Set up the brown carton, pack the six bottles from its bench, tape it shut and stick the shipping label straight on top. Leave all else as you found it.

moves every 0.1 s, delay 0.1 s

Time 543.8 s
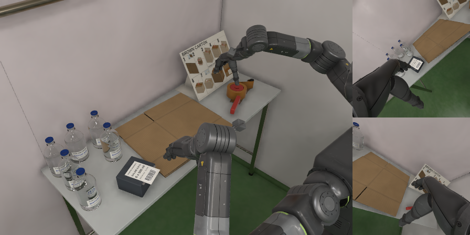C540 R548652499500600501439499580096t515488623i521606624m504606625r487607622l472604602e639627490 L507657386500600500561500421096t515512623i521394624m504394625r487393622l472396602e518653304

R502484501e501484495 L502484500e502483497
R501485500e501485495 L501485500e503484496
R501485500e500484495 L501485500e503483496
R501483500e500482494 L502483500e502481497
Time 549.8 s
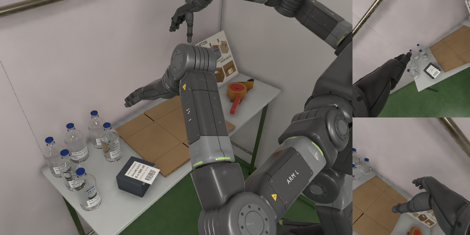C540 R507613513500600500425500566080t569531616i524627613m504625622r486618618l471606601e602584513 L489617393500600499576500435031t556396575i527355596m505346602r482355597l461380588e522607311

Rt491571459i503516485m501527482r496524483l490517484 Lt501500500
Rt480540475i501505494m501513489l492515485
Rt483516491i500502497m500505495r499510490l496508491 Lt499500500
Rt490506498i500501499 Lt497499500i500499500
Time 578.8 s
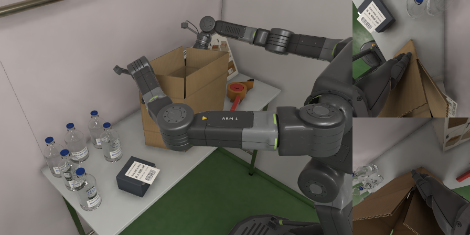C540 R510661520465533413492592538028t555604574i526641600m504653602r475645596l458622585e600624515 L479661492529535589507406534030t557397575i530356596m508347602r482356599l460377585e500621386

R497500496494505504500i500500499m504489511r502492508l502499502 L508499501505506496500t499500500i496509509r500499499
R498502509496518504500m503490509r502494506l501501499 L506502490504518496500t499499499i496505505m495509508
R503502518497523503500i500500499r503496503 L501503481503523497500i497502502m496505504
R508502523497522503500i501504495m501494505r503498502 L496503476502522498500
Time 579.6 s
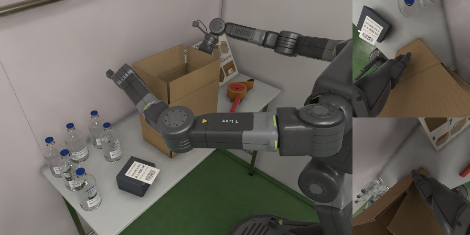C540 R511662531438528427499593536024t556604574i527641600m507645610r482643599l460622585e614631524 L478662481558530576514405527024t555396574i526358598m503356611r482355598l460377585e500623386

Rm498508492r500502498 L500499499i501499499m502491491
L501499500
R502499500
hold
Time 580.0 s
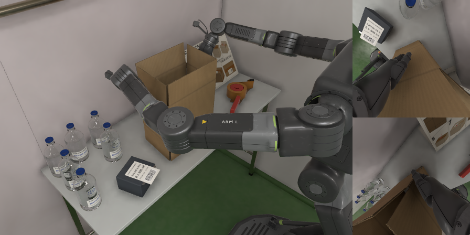C540 R511662531438528427499593536028t555604574i527641600m505653602r482645597l460622585e614631523 L478662481558530576514405527029t555396574i527357597m504347602r482355598l460377585e500623386

hold
R503498498 L503498498
R504498498
hold
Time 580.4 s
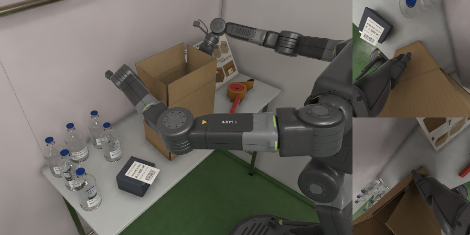C540 R512662531438528427499593536028t555604574i527641600m505653602r482645597l460622585e615631524 L478662481558530576514405527029t555396574i527357597m504347602r482355598l460377585e500623385

hold
R502498499 L502497499501501500500
R506495499502497502500 L503492496502505502500
R512492499505493504500 L504485492505509505500
R522487499509487507500 L505474487509516510500
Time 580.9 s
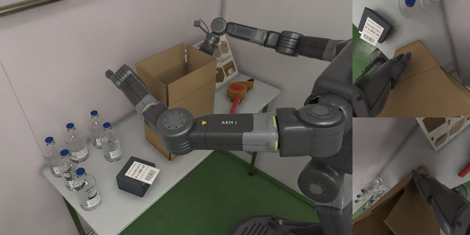C540 R513661530439528426497593538028t555604574i527641600m505653602r482645597l460622585e618632525 L479660480561529574516404524029t555396574i527357597m504347602r482355598l460377585e499623384

R530483498513481509500 L507466481512522514500
R536481499515478511500 L509461478513526516500e496485482
R538481499516476512500 L509462476514528517500
R539481500516476512500 L508463475515529518500
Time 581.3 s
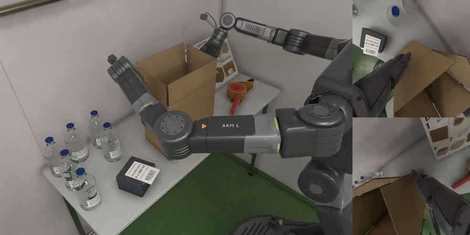C540 R526655530456536418472582550028t555604574i527641600m505653602r482645597l460622585e630631530 L482646471576532557539408499029t555396574i527357597m504347602r482355598l460377585e498618375

R539482500516476512500 L507467476515529518500
R539482501517475512500 L506469476515530518500
R539483502517475512500 L506472477515530518500
R538485502517476511500 L505476479514529518500
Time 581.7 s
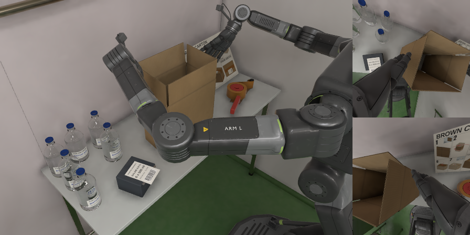C540 R543648530478551417441561553028t555604574i527641600m505653602r482645597l460622585e643630533 L485634460585544530553425460029t555396574i527357597m504347602r482355598l460377585e497615369

R538485502517476511500e526492504 L505479481514529518500
R537485502517476511500 L504482484514528518500
R536484502517476511500 L504485486515528519500
R535486502517476511500 L503489488514529519500
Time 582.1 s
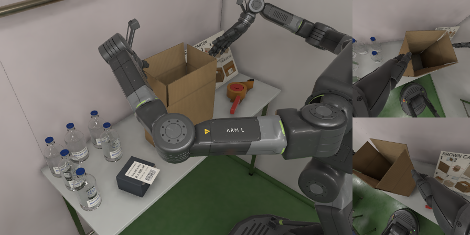C540 R560643532496569428417537541028t555604574i527641600m505653602r482645597l460622585e654627534 L486626452578562507545451426029t555396574i527357597m504347602r482355598l460377585e497613367

R534485502517476511500 L503491491514529519500e500496500
R533485503518476511500 L502493495514528519500
R532484503518476511500 L502495498514528520500
R531483502518476510500 L502497501514528520500
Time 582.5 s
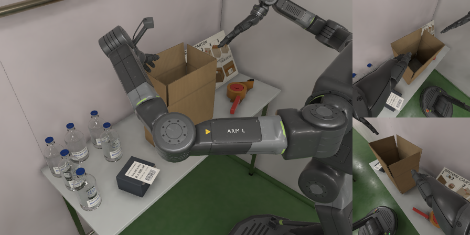C540 R574638534505586449402515515028t555604574i527641600m505653602r482645597l460622585e664625534 L486624448558581493519478404029t555396574i527357597m504347602r482355598l460377585e497612368

R530484501518476510500 L503499504514528520500
R528483501518476510500 L503500507514528520500
R526482502518476510500 L502499510514528520500
R524481501517477510500e514490498 L502499512513527520500
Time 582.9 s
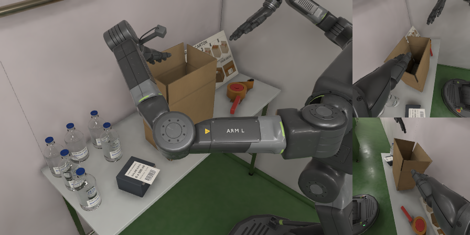C540 R586631536505597475401500483028t555604574i527641600m505653602r482645597l460622585e671622533 L486624451529596494482499402029t555396574i527357597m504347602r482355598l460377585e497613371

R521482501516479509500e513490498 L502499512512525518500
R516486500512484507500 L502500509509519514500
R510491499508490504500 L501500506506512509500
R505495499504495502500 L500499503
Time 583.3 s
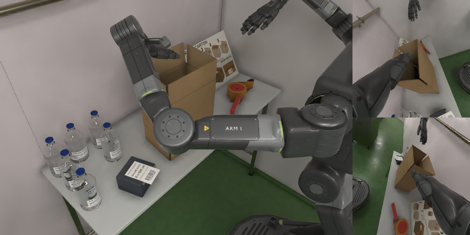C540 R593625537497600495410495457028t555604574i527641600m505653602r482645597l460622585e676620532 L485624456505600503452505413029t555396574i527357597m504347602r482355598l460377585e497614374

R502497499 L500499500501502501500
hold
hold
hold
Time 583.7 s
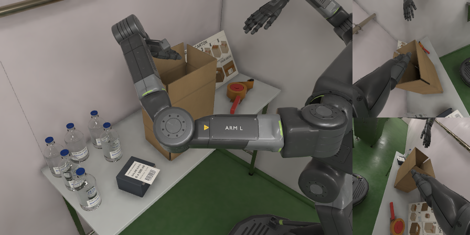C540 R594625537496600497411495454028t555604574i527641600m505653602r482645597l460622585e676619532 L485624457503600505449506414029t555396574i527357597m504347602r482355598l460377585e497614375

hold
R500499498 L500499498
R499499498
hold
R500499498 L500499498
hold
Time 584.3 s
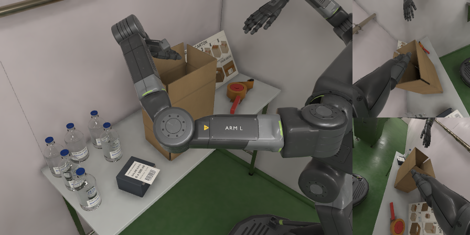C540 R594625537496600497411495454028t555604574i527641600m505653602r482645597l460622585e676620532 L485624457503600505449506414029t555396574i527357597m504347602r482355598l460377585e497614375

hold
B503499505
B513494518
B525489536
B536485552
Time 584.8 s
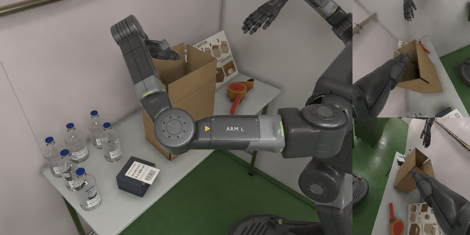C540 R589624538496600498413495451028t555604574i527641600m505653602r482645597l460622585e668620540 L483624454503600505452506413029t555396574i527357597m504347602r482355598l460377585e497613373

B542483561
B542483560
B537485553
B527489538
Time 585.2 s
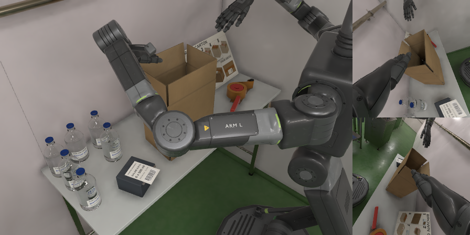C540 R557625550497600496422495437028t555604574i527641600m505653602r482645597l460622585e636620562 L467625449502600505467505406029t555396574i527357597m504347602r482355598l460377585e496614370

B513495519
hold
hold
R502498498500500500500
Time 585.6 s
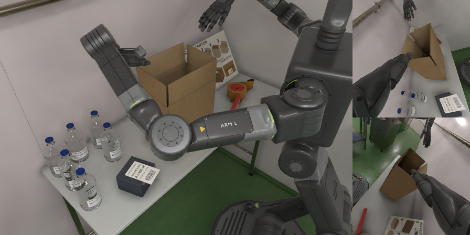C540 R548624550497600497426496433028t555604574i527641600m505653602r482645597l460622585e630619566 L463624444502600506472506404029t555396574i527357597m504347602r482355598l460377585e496614367

hold
hold
hold
hold
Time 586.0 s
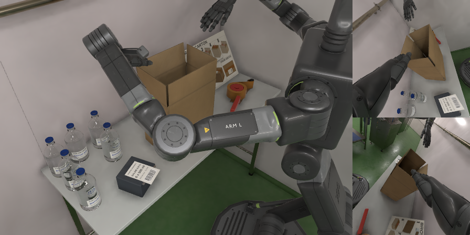C540 R548625550497600496426496433028t555604574i527641600m505653602r482645597l460622585e629620566 L463625445502600505472506404029t555396574i527357597m504347602r482355598l460377585e496614369

hold
R503498498
hold
R500502499 L500502500
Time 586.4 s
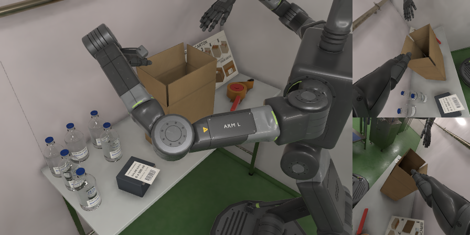C540 R548624550497600497426495433028t555604574i527641600m505653602r482645597l460622585e629619566 L463624445502600505472506404029t555396574i527357597m504347602r482355598l460377585e496614368

R500508499 L500509500
R501518499 L500519499
R502530499 L500530498
R502539499500500501500 L500539499
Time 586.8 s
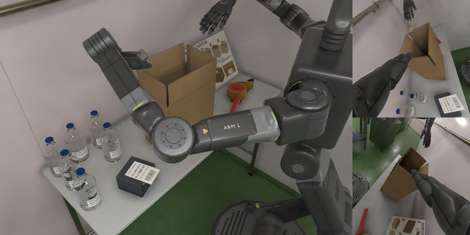C540 R548630550497600496426496433028t555604574i527641600m505653602r482645597l460622585e633621565 L463630445502600505472506404029t555396574i527357597m504347602r482355598l460377585e497618367

R502543499 L500544499
R502539499 L500540499
R502529500 L500529499
R501517500 L500517499
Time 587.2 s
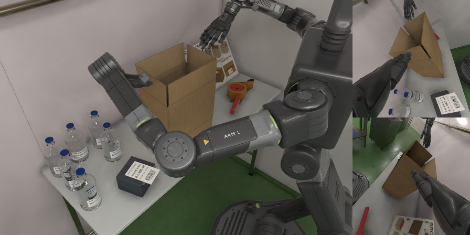C540 R549647550497600496426495433028t555604574i527641600m505653602r482645597l460622585e639624564 L463647445502600505472506404029t555396574i527357597m504347602r482355598l460377585e498626365

R501507499 L500507499
hold
hold
hold
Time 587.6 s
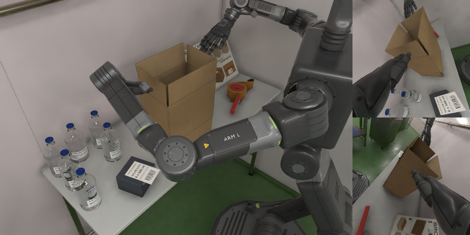C540 R549651550496600496426495433028t555604574i527641600m505653602r482645597l460622585e640624564 L463650445502600505472506404029t555396574i527357597m504347602r482355598l460377585e499627364

R500498499500501500500
R499499498 L502499500
R495500495500500501500 L506500503
R490501491 L512500507e500498498
R483503485499499502500 L518501513e500500500
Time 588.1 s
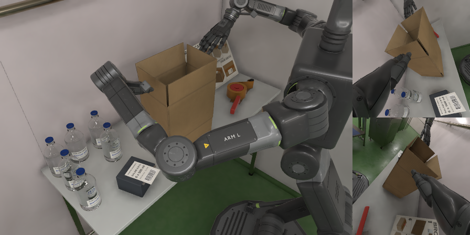C540 R547651549496600496425494434028t555604574i527641600m505653602r482645597l460622585e638625564 L464651446502600505472506404029t555396574i527357597m504347602r482355598l460377585e499627364

R478505480498499502500 L523502518
R475507477497500503500 L526505520
R474510476497500504500 L525507519
R476515476496499505500 L521512516i502499498
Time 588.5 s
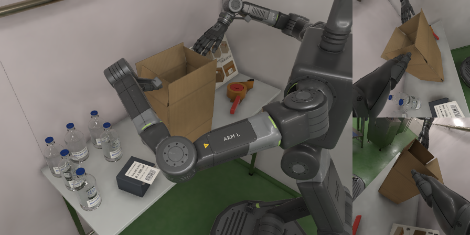C540 R538653542492599493426489434027t555604574i527641600m504651605r482645597l460622585e630631564 L473652454502600505472506404029t555396574i525358599m504347602r482355598l460377585e499629365

R478519478494499506500e488515496 L516516512i502498497
R478522479494499507500m501503496e491516495 L512520509
R478522480494499507500m501503496 L509521506
R477521479494498507500m500502497 L506520504i500500501m502499499
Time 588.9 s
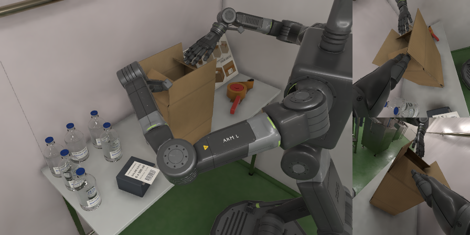C540 R528661533483597484428477435028t555604574i527641600m504654602r482645597l460622585e626638562 L478659458502600506473507404030t555396574i527356596m503346601r482355598l460377585e500633366

R476518477494498506500 L503519501
R475514476495499505500m499500500 L500516498m503501502
R475510475496499505500i500502497m500499502 L499514497i500501500
R474508475497499504500i500502497 L499512497i500501500m502503504
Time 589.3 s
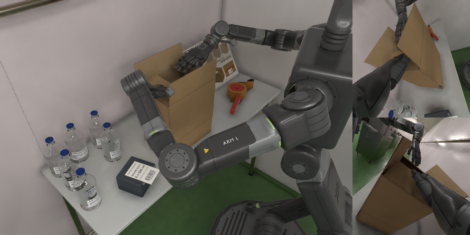C540 R517667523475593475432464436029t555604574i527642599m504655599r482645597l460622585e618646557 L479665459502600508472508404033t555396574i527354595m504342596r482355598l460377585e501636365

R474506475498500503500i500502496m500498502 L500510497497500501500i500502503
R474504475i500502496 L500509497i499504505m501505506
R477506476500500501500i500500499 Li499504504m501506507
R481509481499500502500t500499501 Li499504505m501506507
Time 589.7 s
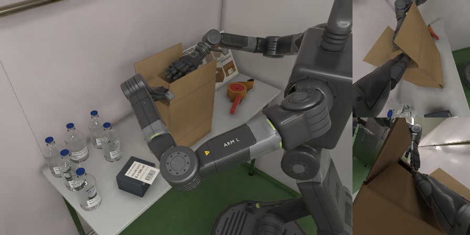C540 R506670513471592472434460437028t556604573i526642599m504653602r482645597l460622585e607651553 L479667459502600509472509404032t555396574i527355595m505343597r482354597l460377585e501637365

R487513486i500500499 L499502497497501500500m501506507
R493514492499500502500t500499501i501504495 L498496497500501499500i500502503m500506507r500501501
R498513496499500502500t499500501i501504495 L496486497504503498500m500505505
R500510498t501499501i500504495e503503499 L495474498508505497500i500499499m500503502
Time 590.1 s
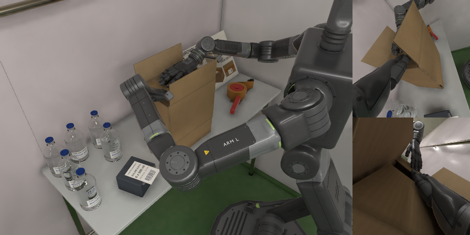C540 R501675508469590470435457437029t556603574i526641600m504653602r482645597l460622585e605655550 L479666459503599510471510405027t555396574i527358599m506349606r482355598l460377585e501637365

L497463500512507496500i500499498m499498497
Rt499501500i501502497m500499502 L503459502515508495500i500499498m499496495
Rt499501500i501501497m500499502 L510462504515508496500e500498499
Ri501501497m500499501 L518469505515507499500m500495495
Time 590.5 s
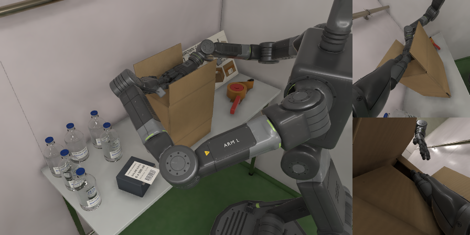C540 R501676508468590469435456438030t556603575i526643598m504654601r482645597l460622585e605655550 L479651460511595528463530412027t555396574i527357597m505352608r482356598l460377585e501636365

Ri501501496 L524481505515505503500
Rt501500500 L528494505515503507500
R501502500500500500500i501499498 L530502505515502510500m500497496
Rt499501499i500499501m500498502 L531506504515501512500
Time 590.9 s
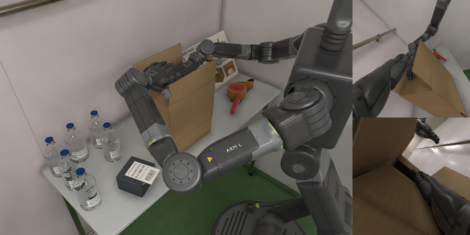C540 R501676508468590469435456438030t557603575i527643595m504654601r482645597l460622585e605655550 L489644463507588547455545423029t555396574i527357597m505348605r482356598l460377585e505641359

Ri500501501m500498503 L532507504515500513500
Rt500500499 L531507505515500512500m500497496
Rt501499500i499499502r500499501 L527506505513501510500
Rt500499500i499499501 L519504503509501508500
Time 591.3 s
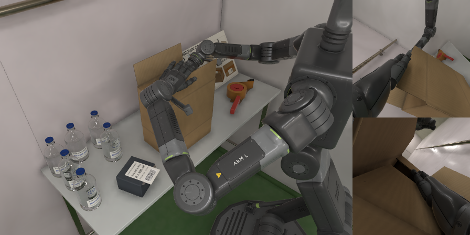C540 R500676508468589469436455438030t555604574i527644596m504654601r482645597l460622585e605655550 L501647466493576564446551433028t555396574i527357597m505349605r482356598l460377585e512649352

Rt500500501 L512502502506500505500
L505500501e502500496
hold
hold
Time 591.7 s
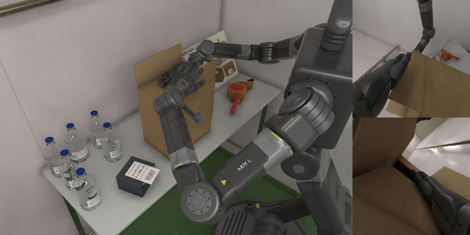C540 R500676508468589469436455438030t556604574i526644596m504654602r482645597l460622585e605655550 L505648467489571570443552437028t555396574i527357597m505349605r482356598l460377585e514650350

Rt501500500
hold
hold
Rt497501500 L501500500
Rt496501500m500497503 L501500501
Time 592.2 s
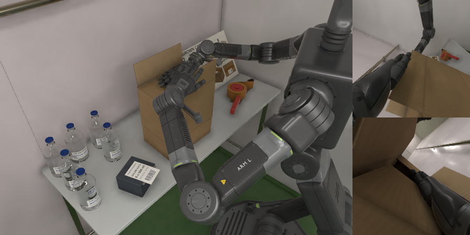C540 R500676508468589469436455438030t557603574i526644596m504654602r482645597l460622585e605655550 L504648467489571570443553437028t555396574i527357597m505349605r482356598l460377585e514650350

Rt497501500
Rt499500500
Rt501500500
Rt502499500
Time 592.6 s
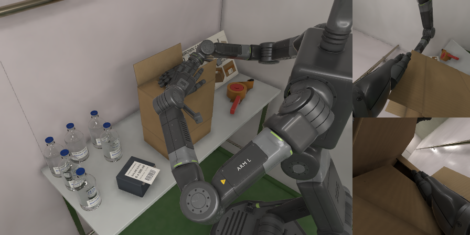C540 R500676508468589469436455438029t554604574i526644596m504653602r482645597l460622585e605655550 L504648467489571570443553437028t555396574i527357597m505349605r482356598l460377585e514650350

L500501501
Rt501499500 L499503504
L499506509
Rt502499500 L498508513500499500500
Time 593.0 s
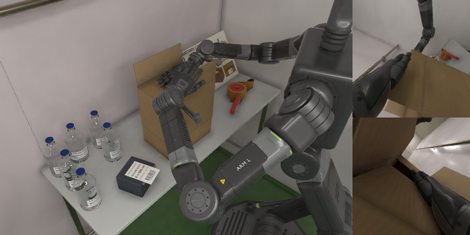C540 R500676508468589469436455438030t555604574i526644596m504653602r483645597l460622585e605655550 L504650469489571569443553437028t555396574i527357597m505349605r482356598l460377585e513651352

Rt504499500 L496510516
L494511517500499501500
Rt501500500 L492509517500499501500
Rt497501500 L489507516m500499498
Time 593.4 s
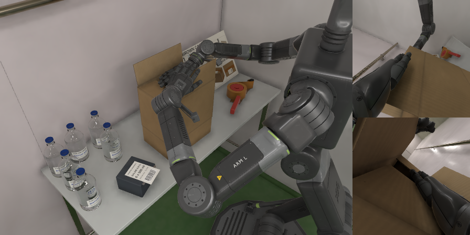C540 R500676508468589469436455438031t559603574i526644596m504653602r482645597l460622585e605655550 L501653476488571570443553437029t555396574i527356596m503347603r482356598l460377585e512654358

R502502500501500499500t498501500m501497504 L487508517m501499498
Rt498501500 L485510517i499501501
L485513517i499501502m502499498
Rt499500500m502498503 L485515516m503500498
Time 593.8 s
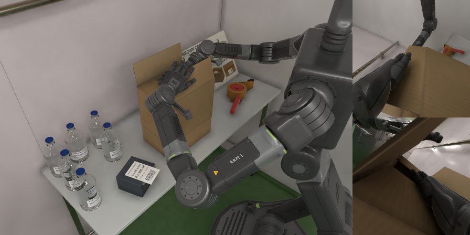C540 R501676508468590469435456438030t556604574i526644596m503654602r482645597l460622585e605655550 L495656482488570571443554437030t555396574i527355595m502346602r482356598l460377585e511656366

Rt501500500m502498502 L487516514m503504503
Rt499500500 L489517512498499501500m504500498
Rm502497503 L492514509i498502502m504500497
L495511506m504499495
